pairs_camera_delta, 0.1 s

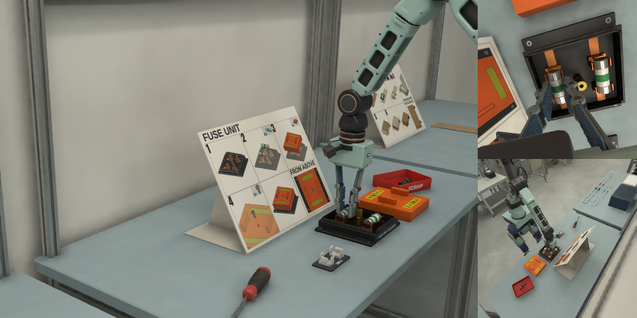R 277 127 1575, -3 96 29, 81 19 -56, 19. Base. Camera 610, 2 -96 -29

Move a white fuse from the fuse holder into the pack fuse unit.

position x=+0 y=-5 z=-1 rotation rx=+0.1 ry=+0.0 rz=+0.0 grip=-19 | base forward=+0 left=+0 turn_left=+0.0
